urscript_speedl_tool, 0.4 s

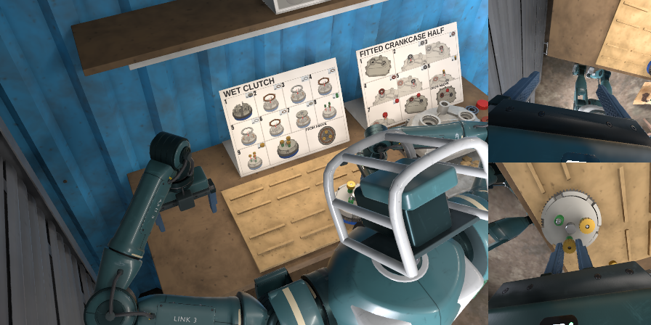R 300 1021 831, 0 100 0, -21 0 98, 24. L -171 789 587, 1 100 1, 92 -1 39, 110. Base. Camera 1126, -4 73 69, 100 6 0

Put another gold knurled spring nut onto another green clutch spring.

speedl(in_tool([0.000, -0.001, 0.000, 0.00, 0.01, -1.79]), a=5) # right
rq_move(165) # right
speedl(in_tool([0.000, 0.000, 0.000, 0.00, 0.00, 0.00]), a=5) # left
rq_move(0) # left
set_base([0.000, 0.000, 0.000])
